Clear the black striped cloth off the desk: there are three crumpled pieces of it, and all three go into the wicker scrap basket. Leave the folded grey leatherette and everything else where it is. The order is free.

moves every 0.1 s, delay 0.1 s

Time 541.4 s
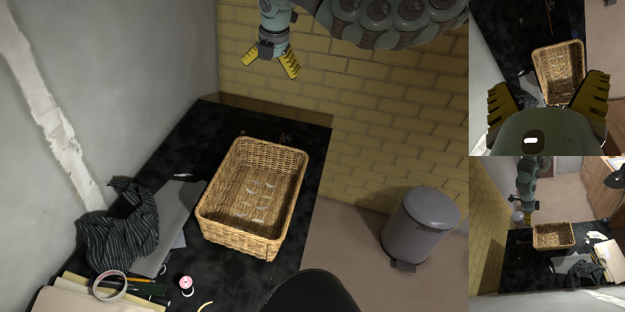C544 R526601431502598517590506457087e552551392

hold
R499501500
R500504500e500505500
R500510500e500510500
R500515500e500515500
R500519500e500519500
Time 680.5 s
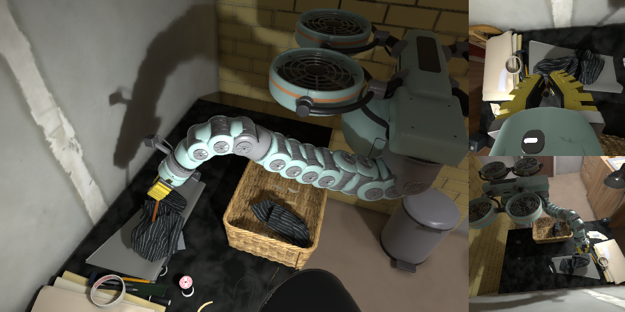C544 R455650374439579497514515598005e525623380

R500499500
R500495500e500495500
R500487500e500487500
R499478499e500477500
R499472499e501469499
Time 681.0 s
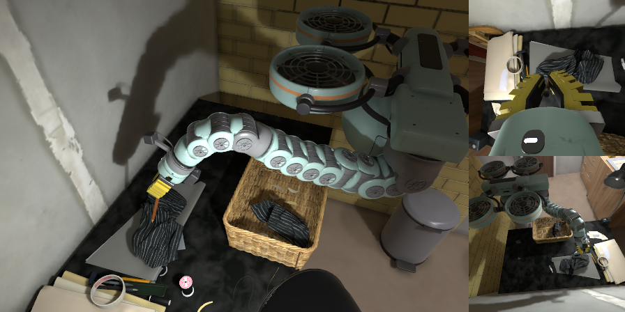C544 R455645374439579497514515598005e525618380

R500470500e502466499
R500475500e501473500
R500480500e500479500
R500481500e499481500
R500482500e498487501
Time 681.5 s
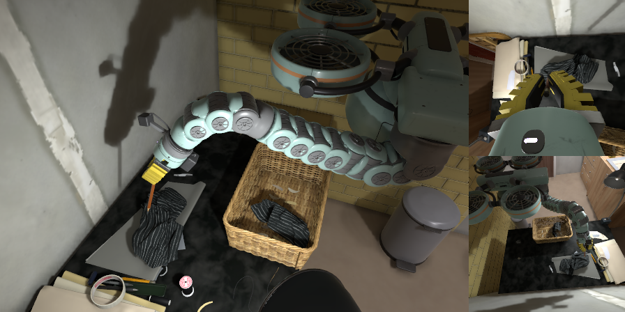C544 R455632374439579497514515598005e526604379

R500490500e498495501
hold
hold
hold
hold
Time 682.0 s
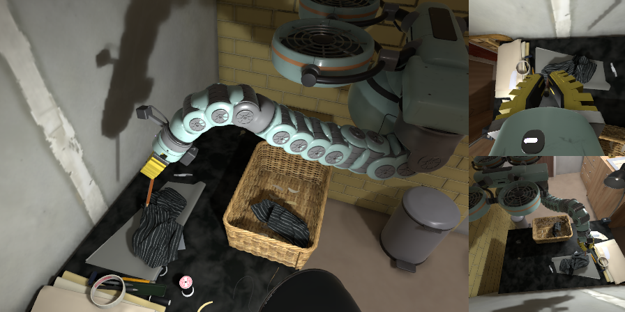C544 R455630374439579497514515598005e525603380

hold
R500499500
R500495500e500495500
R500488499e500489500
R500480499e500481499
R500475500e501473499
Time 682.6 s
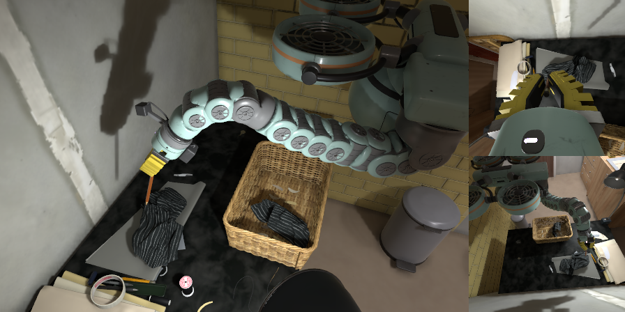C544 R455626374439579497514515598005e525598380

R500474500e502469500
R500473500e502469500
R500476500e501474500
R500480500e499481500
R500479500e499480500
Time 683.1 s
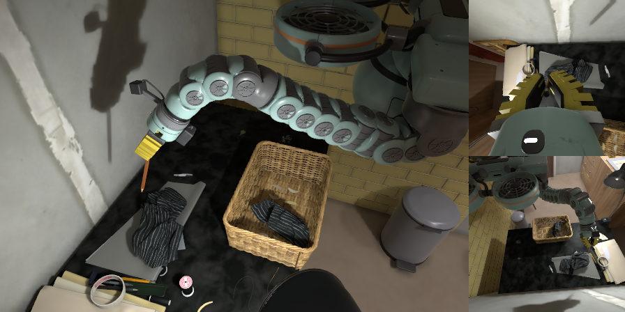C544 R455613374439579497514515598005e526585379

R500477500e500477500
R500477500e500477500
R500478500e500477500
R500479500e500479500
R500478500e500478500
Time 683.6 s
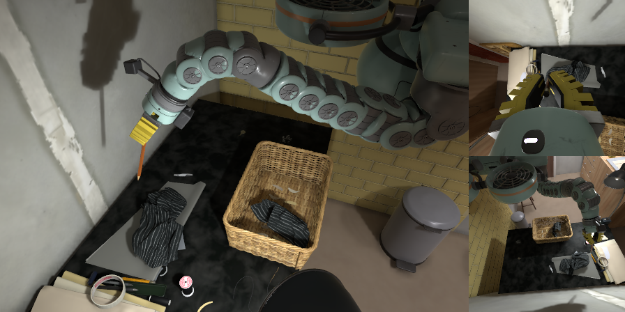C544 R455602374439579497514515598005e526573379

R500480500e499481500
R500483500e498488500
R500490500e498495500
hold
hold
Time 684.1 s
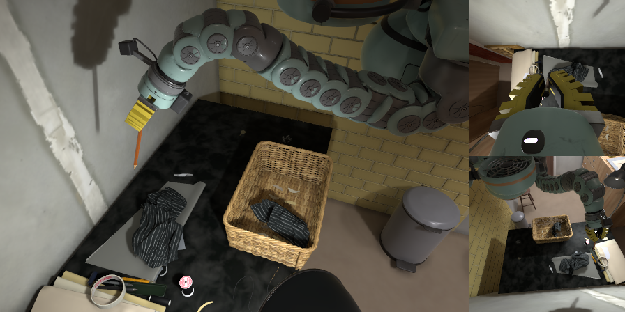C544 R455595374439579497514515598005e525568379

hold
hold
hold
R503504510500503500500
R507508519501506501500e500524512
R509513526501508501500e502529517
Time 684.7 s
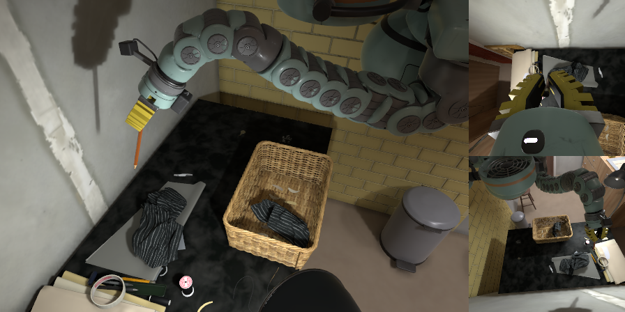C544 R456596376439579499517514598005e525573381

R510512526501508501500e504523516
R513515533501511501500
R517520542501515501500
R521523548502517501500e515529517
R521524548502517501500e523518525
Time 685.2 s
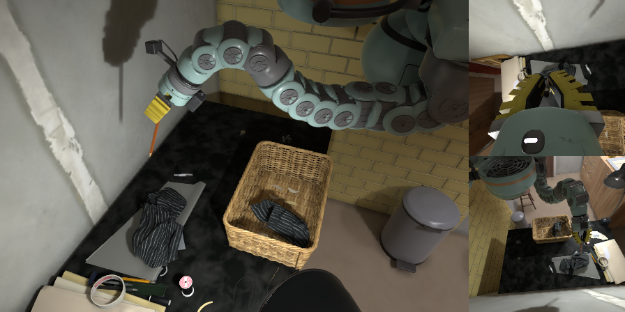C544 R463603393438577512535514593005e528588387

R524523551502518502500e526520520
R529525556502519503500e523530509
R529525554501519503500e516533498
R525524548502518502500e509529494
R524523546503518502500
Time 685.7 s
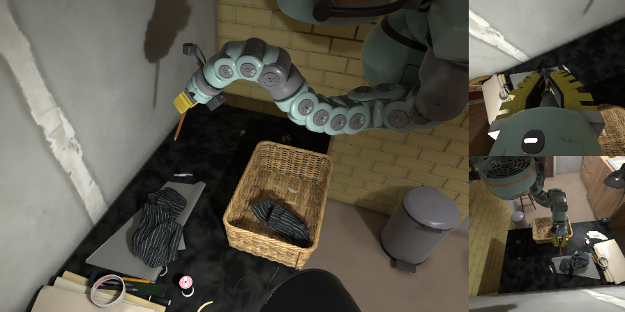C544 R475614416441575531559513580005e537600391

R526524546503518501500
R527524545502518501500
R528524544503518501500
R531523543504518500500
R533523540504517499500
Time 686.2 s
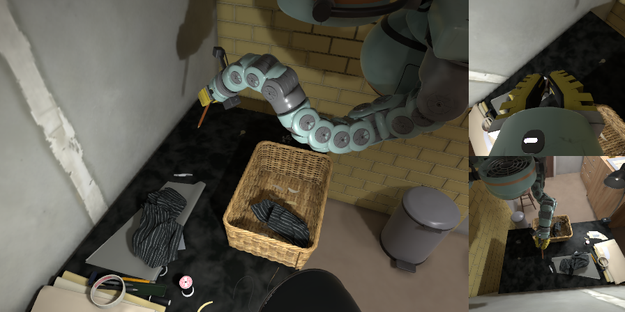C544 R488626439452571551580512559005e540612392

R536522538504516499500
R538521536503516499500
R540522534503516499500e512520506
R540520533504516500500e512519507
R541523531504516499500
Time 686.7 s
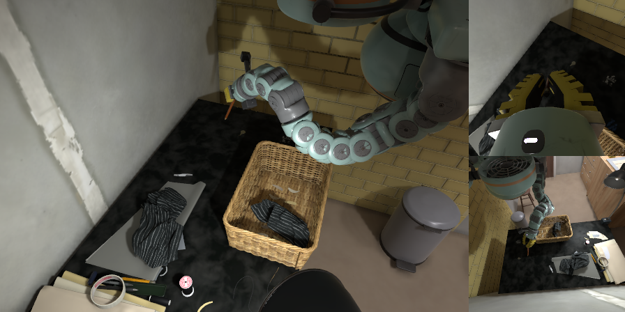C544 R507637457470569566593508535005e546623395

R542524529504516499500
R542524528504517499500
R541526526503517499500
R538526523503516499500
R535527520503514498500
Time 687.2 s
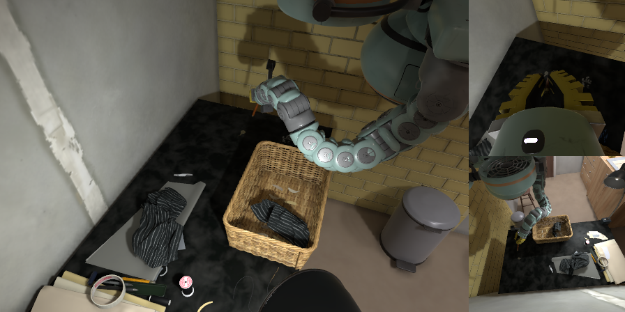C544 R528649471491565576600505508005e553635401

R533528516503512497500
R533528515503512497500
R533530512503512497500
R531529510503512497500e514518503
R521519506502508499500e509511501
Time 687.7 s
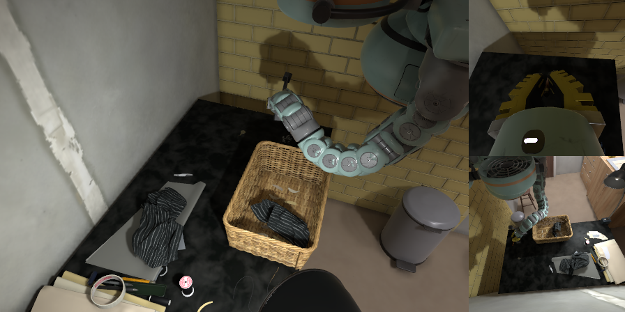C544 R545664478511560579599500486005e561645404

R509507503e503503500
hold
R499500500
hold
R499502500
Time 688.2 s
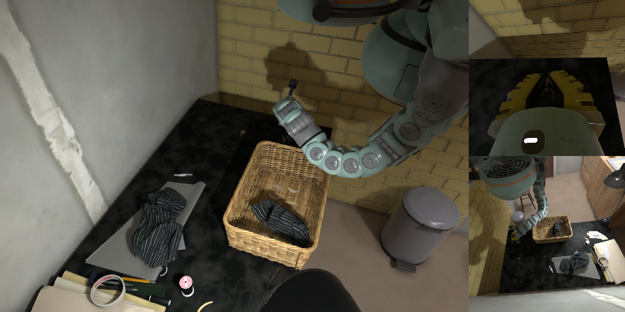C544 R549667479515559579598500481005e561646404

R499507500501500499500
R500511500
R500513499
R499513496499500500500
R498512490497500501500
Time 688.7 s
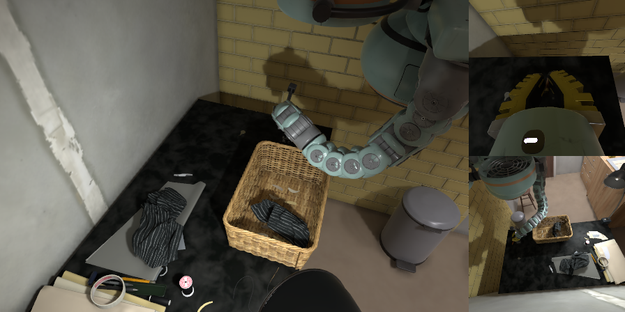C544 R549672479516559579598499481005e562649404

R497510484494500501500
R497510481492500501500
R496511481489500502500
R496512482486500503500
R497513484483500503500
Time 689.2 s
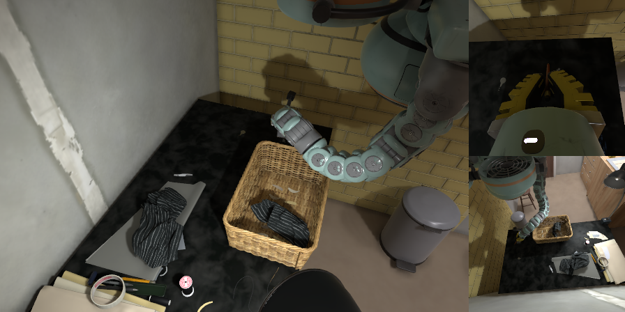C544 R547677470514571569598500481005e562648400

R497513486482500503500
R498513488482500503500
R498514489482500503500
R498515491482500503500
R498516491482500503500
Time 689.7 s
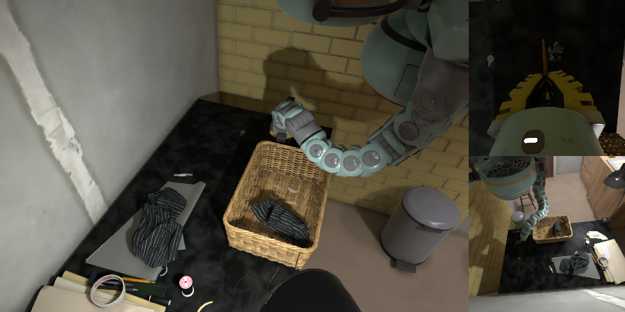C544 R546684464509589545598500481000e560644405

R499513493485500503500
R501507497491500501500
hold
hold
hold
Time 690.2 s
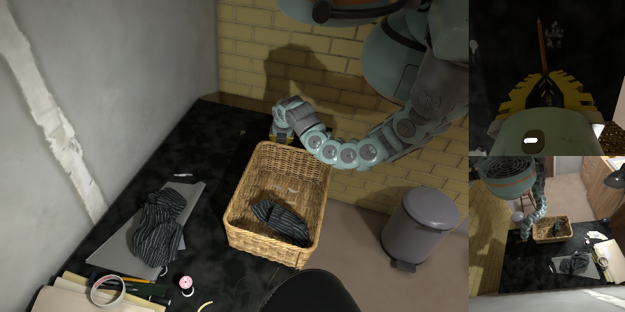C544 R546688462507594532598499481001e561642410

hold
R499507499497500501500
R499513497493500502500e506505511
R499517497490500503500e509507516
R500517497490500502500e509506517
R500518496490500502500e508505516
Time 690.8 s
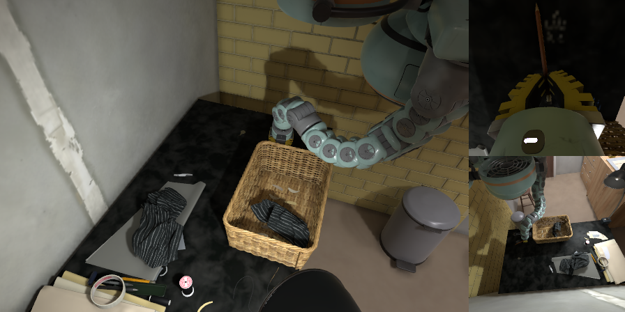C544 R545693461504597523598500481004e563645415

R500517495490500502500e508504514
R500511497
R500504499497500501500
hold
hold
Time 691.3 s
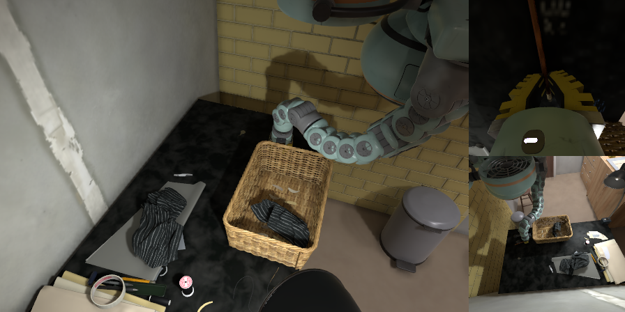C544 R545698460502599514598500481004e565646418

R500500500500500500516
hold
hold
hold
hold
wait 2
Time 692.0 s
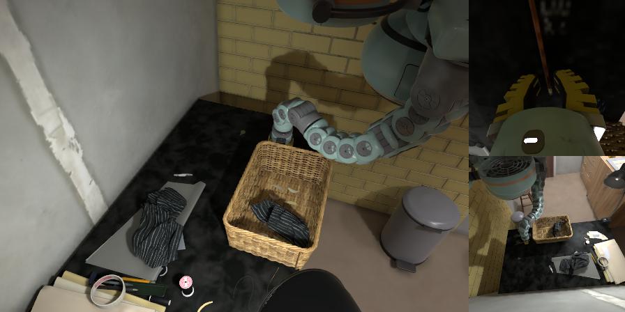C544 R545698460502599514598500481024e565646418

hold
hold
R501481503
R502463505500500500540
R500451506501499501540
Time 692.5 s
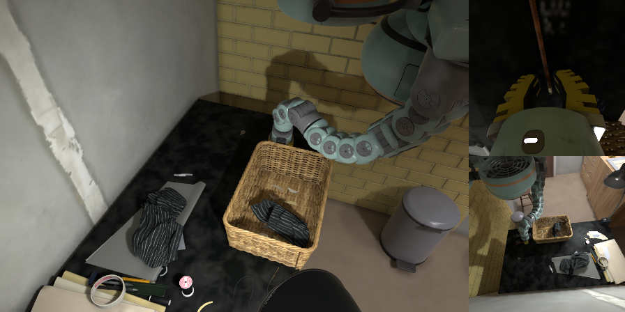C544 R546693460502599514598500481024e565643419

R498453503502497500540e488477501
R493453503506492500540e482475493
R486455502509487500537e480475487
R479458502511485500500e481479487
R473462502512484500500
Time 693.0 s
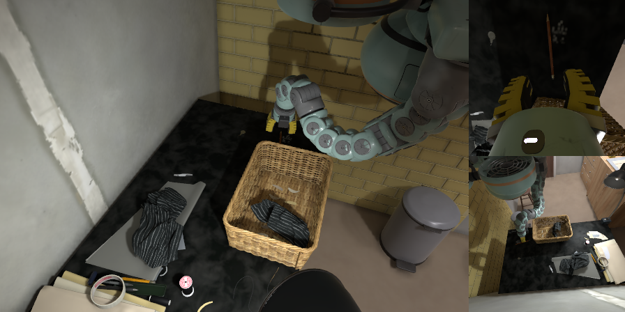C544 R542670462499597524600503493058e557632415

R470468501510483501500
R469474499508482503500
R467480495506481504500
R463482492505481504500
R459483488505480504500
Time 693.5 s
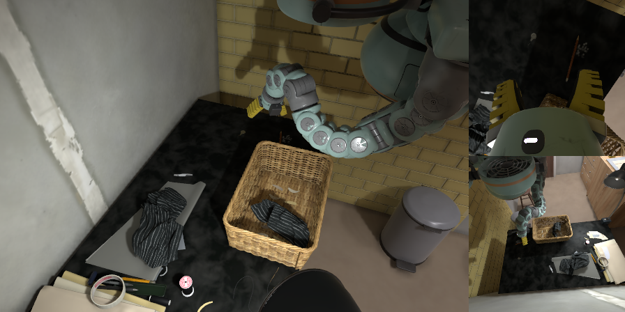C544 R527656462486592535597506524075e551626413

R457483486505480505500
R456486482505481505500
R455487479504481505500
R456488476504481505500
R459489476505481505500
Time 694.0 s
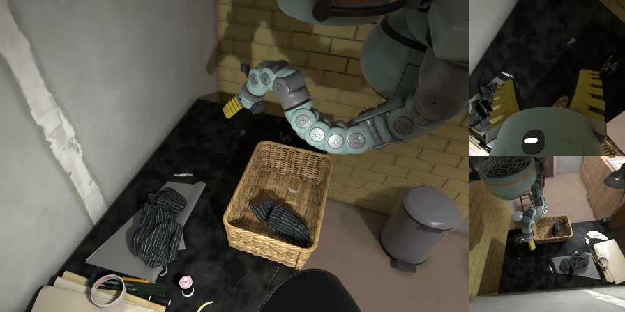C544 R505649454467588534583509556075e545621409

R468493477504484504500
R477495481503487503500
R482496483502489503500
R480495479502489503500
R473492468502487504500
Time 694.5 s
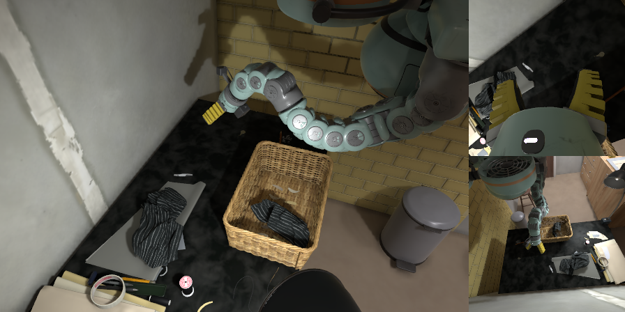C544 R491645444454584529566510575075e542621406

R467491458501485504500
R466491453501485504500
R467492451501485503500
R469493451501486503500
R470493451500487504500e487495483
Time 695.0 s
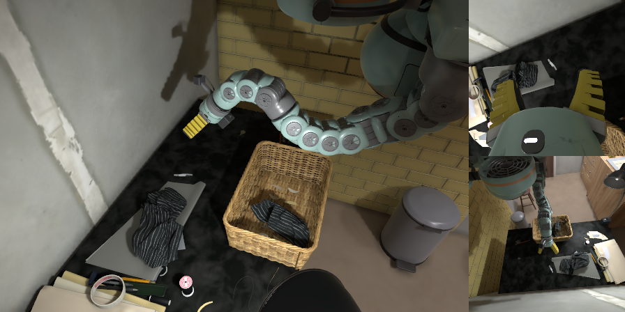C544 R474642423444581518545511589075e537617398

R471494450500488504500
R472494448501488503500
R473495447501488503500
R475496446501489503500
R476496446500489503500
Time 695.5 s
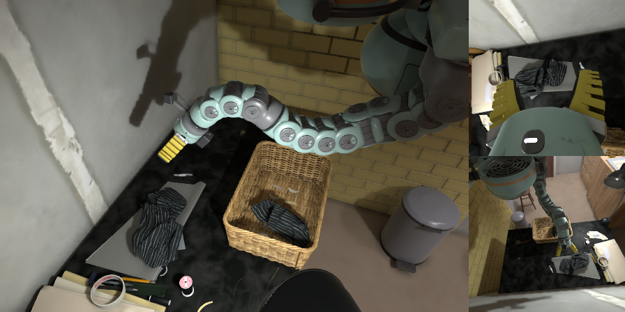C544 R460639397437577507525512596075e530612389

R478498449500490503500
R481497456500491503500
R485499461500492503500
R488499469500494502500e493478490
R493499482
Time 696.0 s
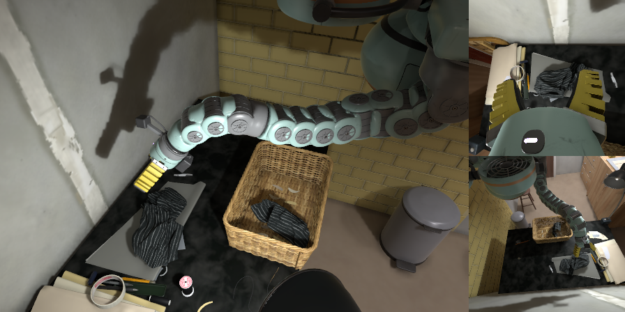C544 R450638374434575496509512599075e524602381

R498499494
hold
hold
hold
R500502501
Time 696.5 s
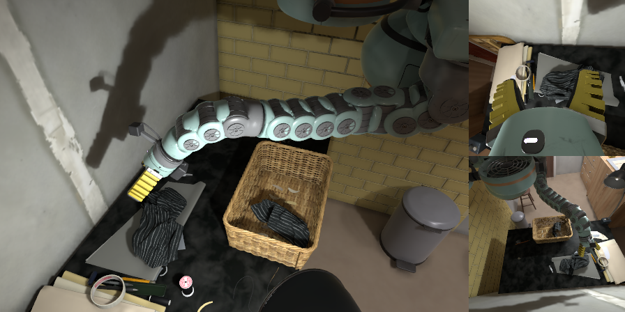C544 R449638371433574496507512599075e524600381

R500507501e500507501
R500514500e500513500
R500520499e500519500
R500524499e500523500
R500530500e500528500
